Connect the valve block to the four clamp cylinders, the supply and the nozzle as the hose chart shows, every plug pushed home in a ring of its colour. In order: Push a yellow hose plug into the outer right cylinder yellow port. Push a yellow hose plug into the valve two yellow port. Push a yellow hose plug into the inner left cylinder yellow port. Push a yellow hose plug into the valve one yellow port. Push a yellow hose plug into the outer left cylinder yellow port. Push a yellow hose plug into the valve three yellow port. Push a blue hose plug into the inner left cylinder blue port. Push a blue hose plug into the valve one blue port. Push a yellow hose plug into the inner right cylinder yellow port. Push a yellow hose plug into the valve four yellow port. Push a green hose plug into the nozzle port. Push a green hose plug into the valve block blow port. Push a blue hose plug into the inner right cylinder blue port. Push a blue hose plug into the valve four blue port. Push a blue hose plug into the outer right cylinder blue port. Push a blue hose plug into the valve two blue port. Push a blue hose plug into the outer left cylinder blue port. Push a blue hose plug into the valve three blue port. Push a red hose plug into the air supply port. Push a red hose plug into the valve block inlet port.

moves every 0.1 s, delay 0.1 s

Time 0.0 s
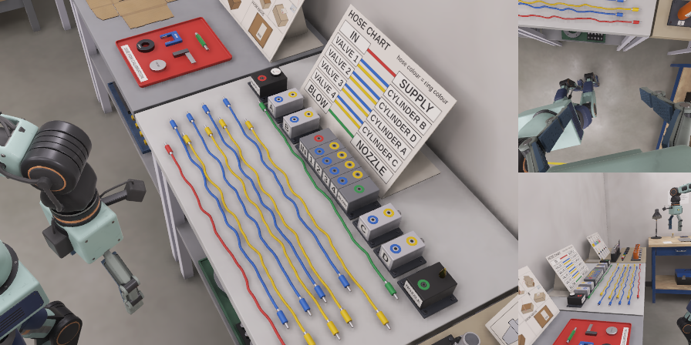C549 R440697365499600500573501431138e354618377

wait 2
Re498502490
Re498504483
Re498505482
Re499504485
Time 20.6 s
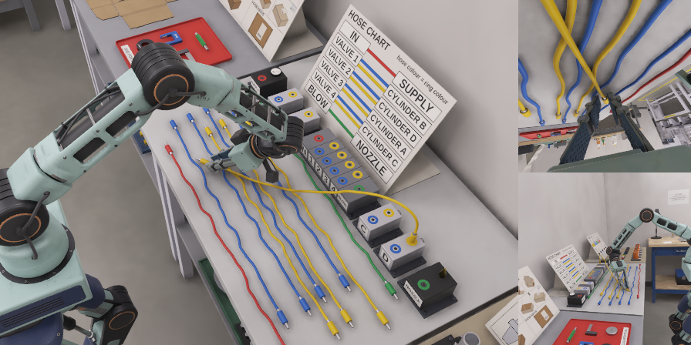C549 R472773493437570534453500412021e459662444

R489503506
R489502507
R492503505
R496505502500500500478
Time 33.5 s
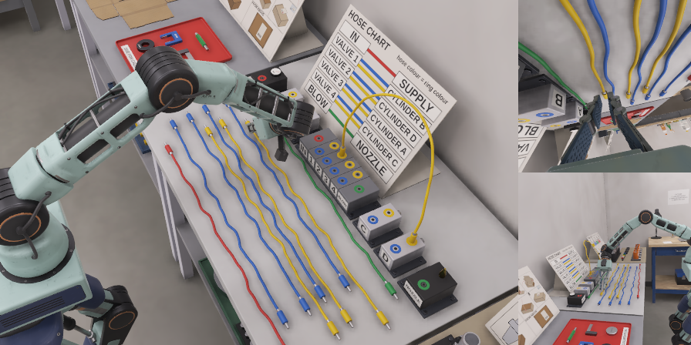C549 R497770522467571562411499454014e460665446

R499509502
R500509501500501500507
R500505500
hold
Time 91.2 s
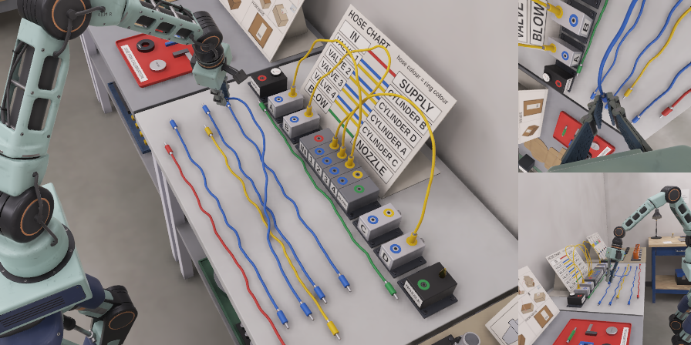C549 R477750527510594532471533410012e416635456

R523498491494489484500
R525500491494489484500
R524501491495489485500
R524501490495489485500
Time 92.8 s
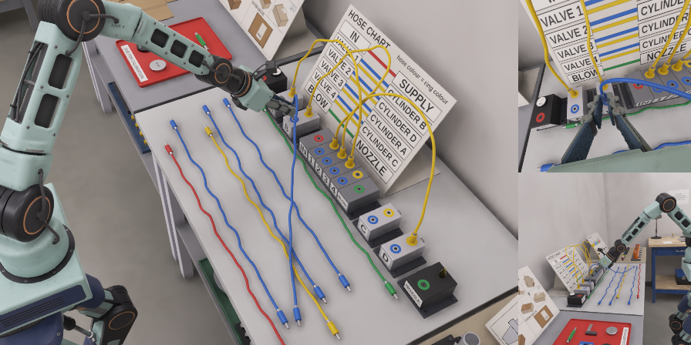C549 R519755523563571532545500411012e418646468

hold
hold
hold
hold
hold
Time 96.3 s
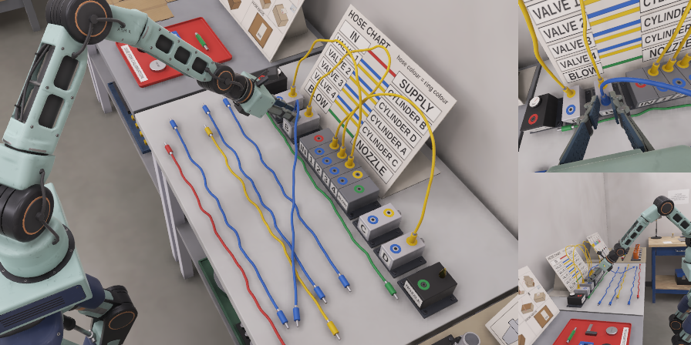C549 R519760523563571532545500411024e420649470

R477488488496497502500
R472484485493495504500
R473483481489494507500
R480485475486492508500
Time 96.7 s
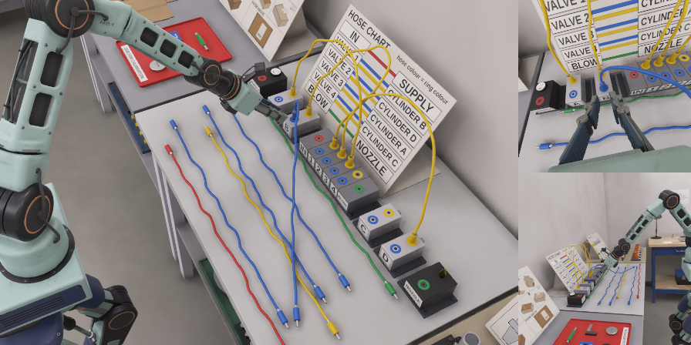C549 R509755517558576530550495414024e414642465

R490490467485491509500
R500495461485491509500
R506497458485491509500
R508498456484491509500
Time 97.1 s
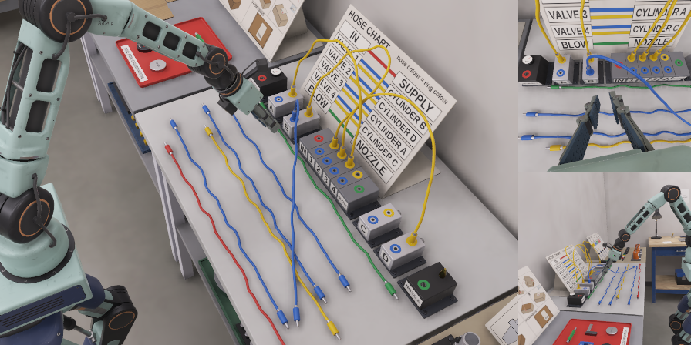C549 R505751503545587519562484423024e418633452

R508498456484491509500
R507499457485491509500
R507500456485491509500
R507500457485491509500
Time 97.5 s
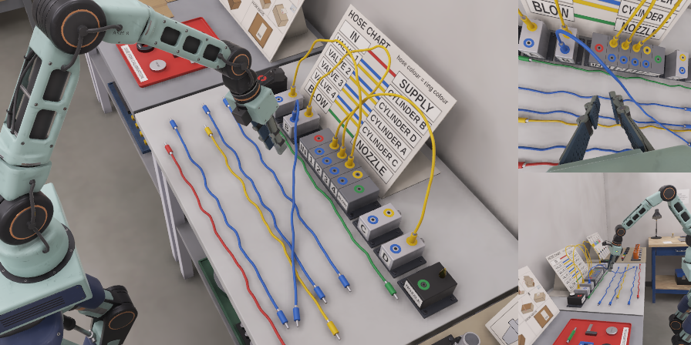C549 R509750481530595501576477440024e427632442

R507501458485491509500e513507499
R507502457484491509500
R506503457485491508500
R506506456485491508500
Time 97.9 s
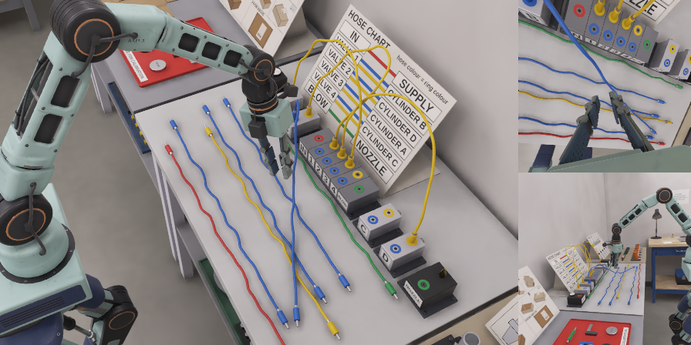C549 R512750465519597485586476455024e432634442

R506508454485491508500
R506510453484491509500
R506510454484491509500
R506510454485491508500
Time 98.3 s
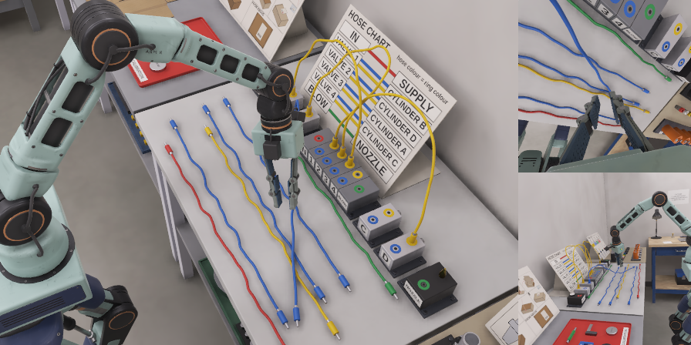C549 R514754445510593466594480472024e438639442

R505511453485491508500
R505511453485491508500
R505512454485491508500
R505512455485491508500
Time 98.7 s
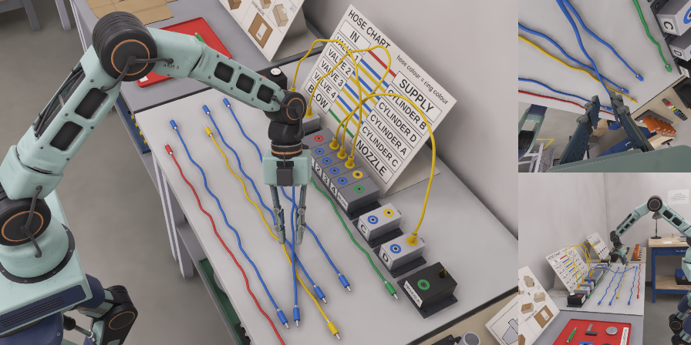C549 R517759422504583445599489492024e447647443

R504514458486492507500
R503517465488493506500
R501516474491494505500
R500513484494496503500
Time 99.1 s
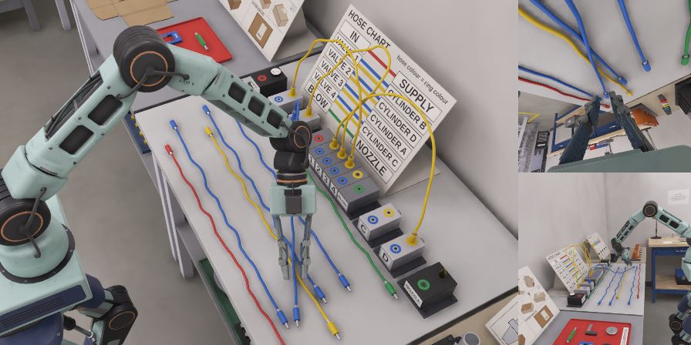C549 R518765408503573432600498503024e452653445

R500507492497498501500
hold
hold
hold
hold
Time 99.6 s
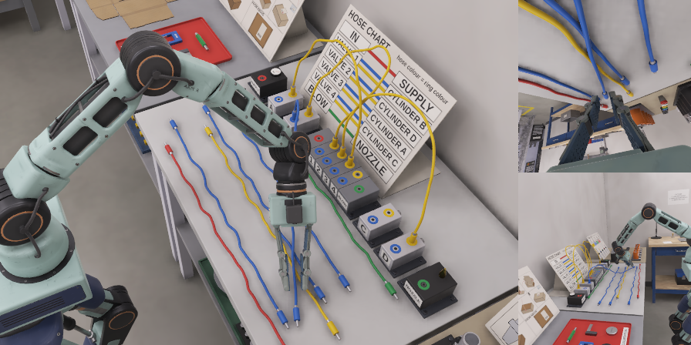C549 R518768405504571430600500506024e454656446

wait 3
R501504486500500500496
R502507473499501501500
R502508472
R502508480
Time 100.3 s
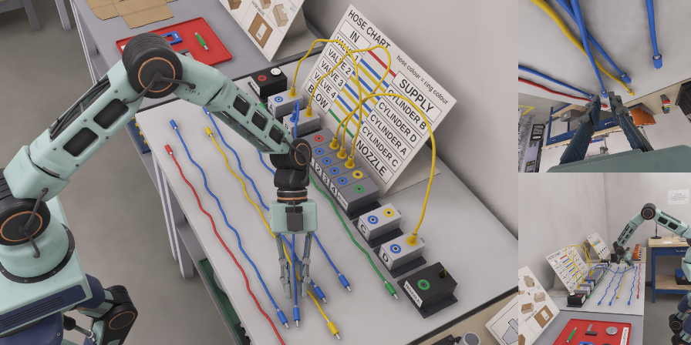C549 R519770397503570429600501505020e456657444

R501508489
R502509496
R502509500
R501508501
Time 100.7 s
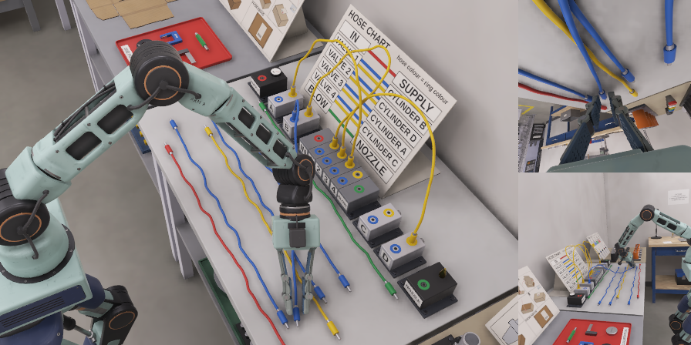C549 R520773393503570429600501505020e458659443

R500505500
hold
hold
R500504500501500501490
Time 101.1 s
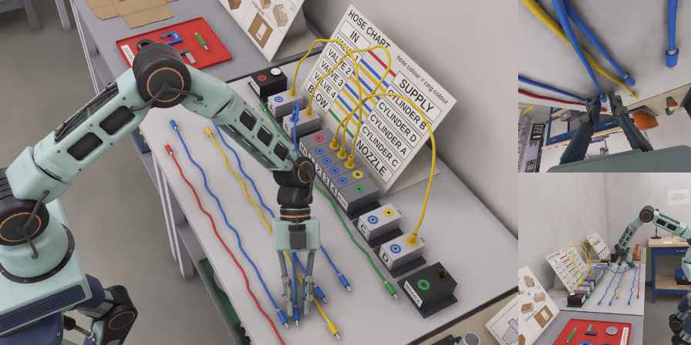C549 R520774393503570429600501504020e458661443

R500504500501500501490
R500504500500500500490
R498504500500500500486
hold
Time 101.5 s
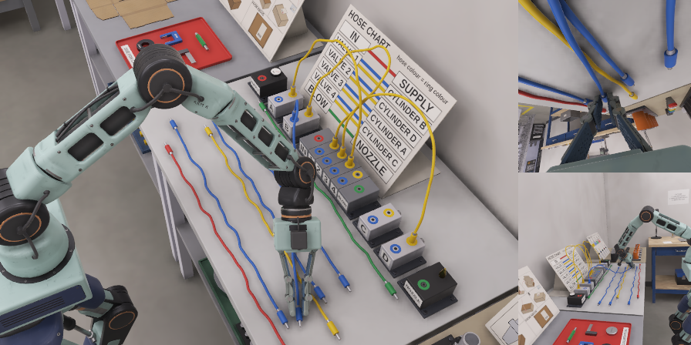C549 R520774393503570429600501505012e459661443

R498503500
hold
hold
R498488502505503498500
R499472504510506495500
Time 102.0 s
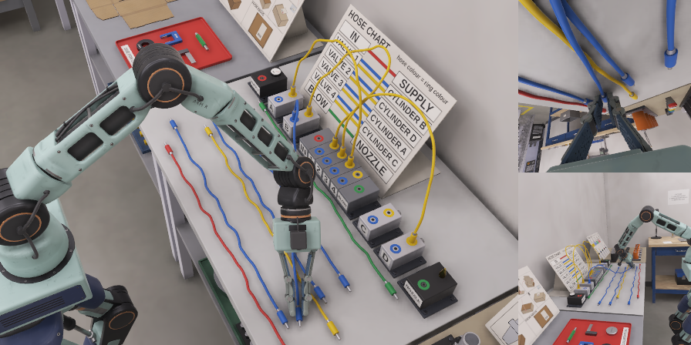C549 R520774393503570429600500505012e458661443

R500458511513507493500
R500455520514509493500
R501455528514509492500
R501454531514509492500
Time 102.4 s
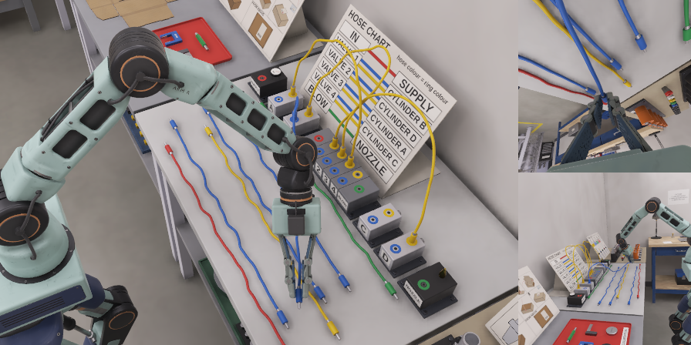C549 R520757400504583444599490492012e447642433

R500455533514509492500
R500457532513509493500
R500456533514509493500
R500457532514509493500
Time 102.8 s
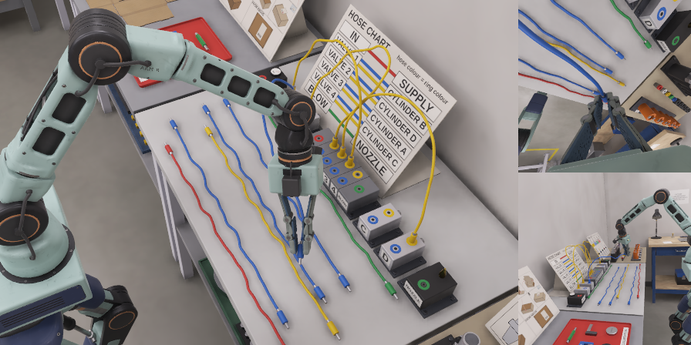C549 R520739413508591459596482478012e438633428

R500457532514509492500
R499457533514508492500
R499457532514508492500
R499457533514509492500
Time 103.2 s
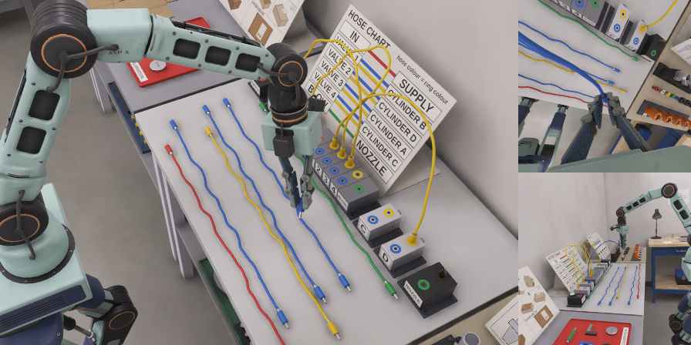C549 R520721427515596477589477461012e428626423

R499460533514509493500
R498463534514508492500
R497472536514508492500
R496485539515509492500
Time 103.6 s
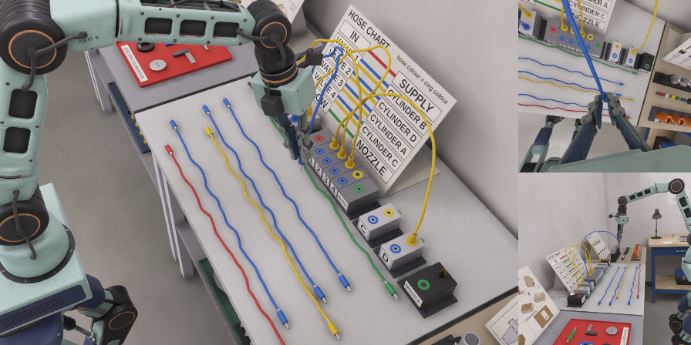C549 R519703441525597495580477445012e419622420

R495499543515509492500
R494507545515509491500
R493511547515509491500
R493513544515508491500
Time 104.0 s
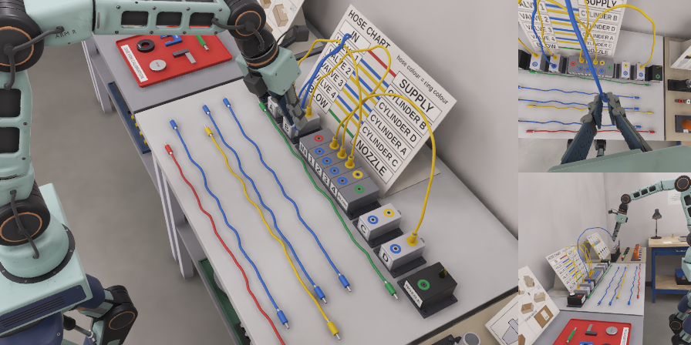C549 R517701462539591513567482428012e410619418

R498520540513508492500
R503526534511507493500
R510535525509505495500
R515542519508504496500
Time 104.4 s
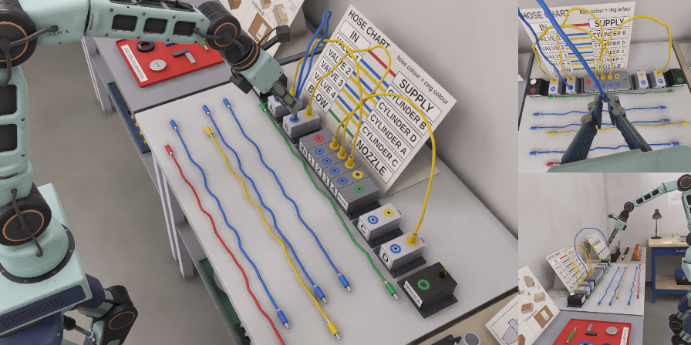C549 R516709477550584523557488419012e409619421

R517545516507503496500
R517545515506503496500
R517546515506503496500
R517545516506503496500
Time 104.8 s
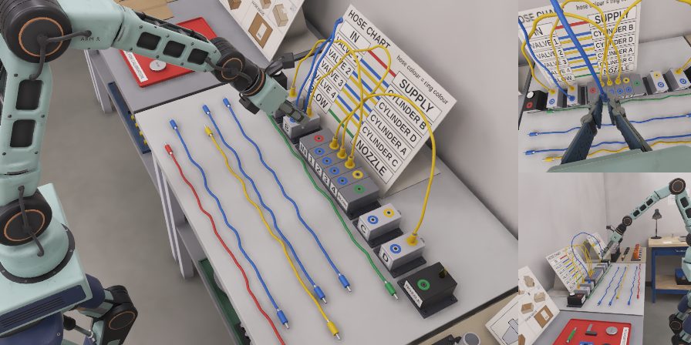C549 R523727485556578528552494415012e420624429

R517546515505503497500
R517543514505503497500
R515537511504503497500
R513529508
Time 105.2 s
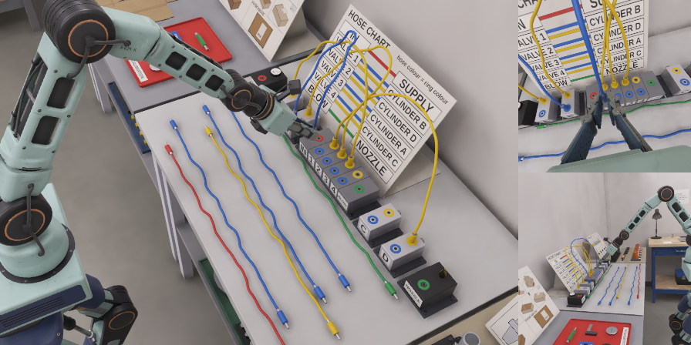C549 R530746492561573532547499412012e432634440

R509519505
R506511502
R502505500
hold
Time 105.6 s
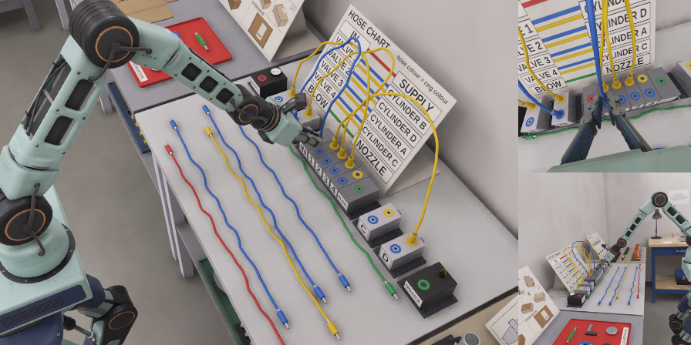C549 R534755495562571532546500411012e438640445

hold
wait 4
R501502500
R501504500
R500506501
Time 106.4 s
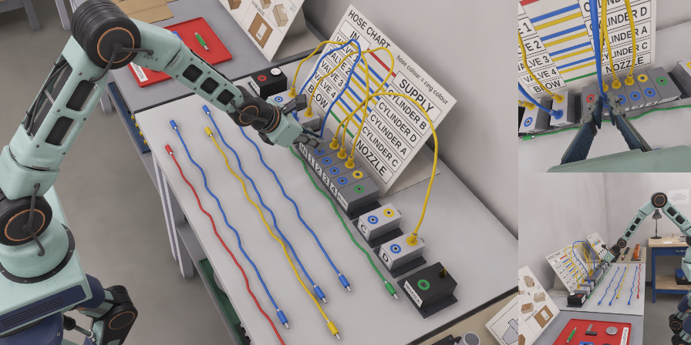C549 R534756494562571532546500411012e439641445

R500506500
R499505500
R499505499501500500500
R499507499
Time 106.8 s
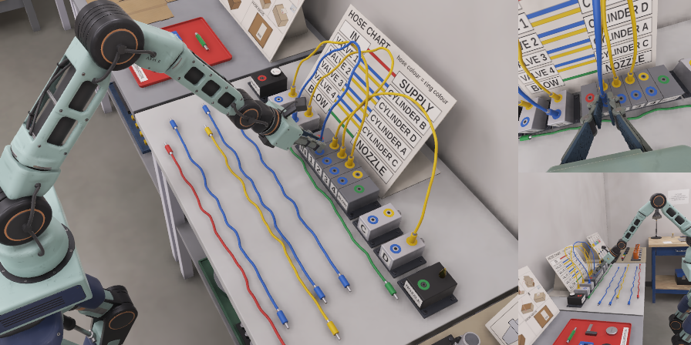C549 R534758495562571532546500411012e439642446

R500507500
hold
R500506500
hold
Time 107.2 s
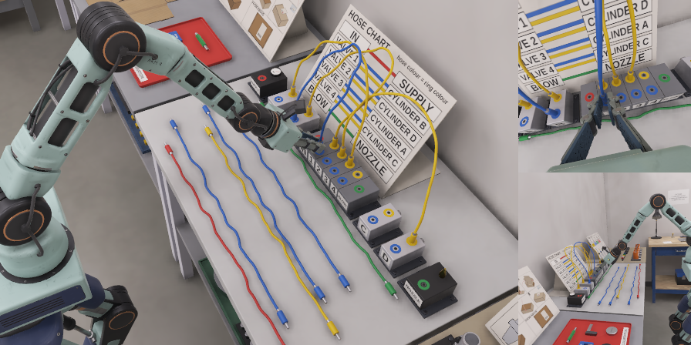C549 R534760495563571533546501411012e440642446

hold
R499508500498500502500
R499513499498500503500
R498515499498500503500
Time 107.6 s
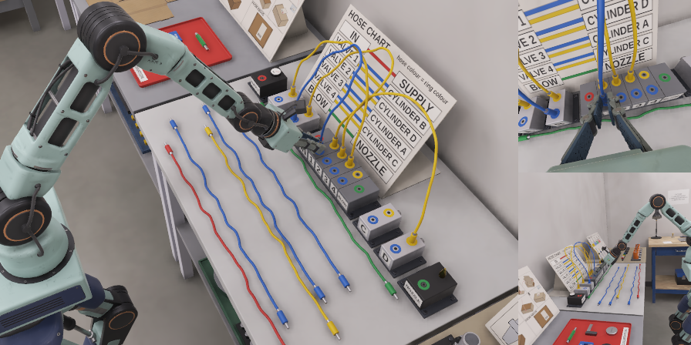C549 R534760495562571532546500411012e440643446

R498516499
R498517499
R498514499499500501500
R498507499500500501500
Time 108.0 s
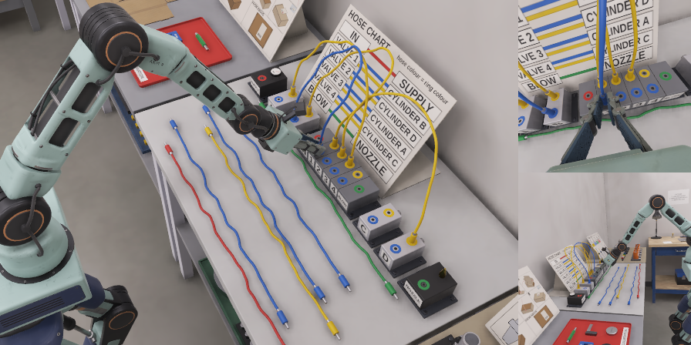C549 R534761494563570533546500411012e441644447

R500501500500500501500
R500499500
R500497501
hold
